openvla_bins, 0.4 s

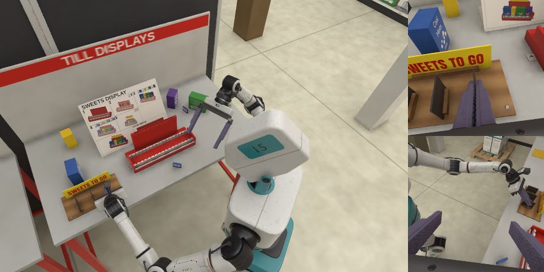R -6 10 1159, -46 88 8, -82 -46 35, 128. L -469 257 1310, -44 -12 89, 84 -40 36, 2. Base. Camera 2108, 5 -61 -79

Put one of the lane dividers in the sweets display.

135 114 143 126 142 148 199 129 119 117 128 128 128 0 128 128 128
